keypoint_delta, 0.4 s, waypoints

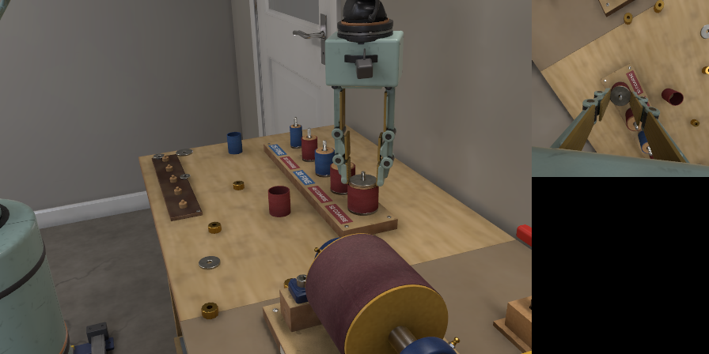R 153 397 899, 0 100 0, -95 0 31, 50. Base. Camera 1300, -3 41 91, 100 6 0

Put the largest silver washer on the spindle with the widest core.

R500501500510501497489501503 B500500500
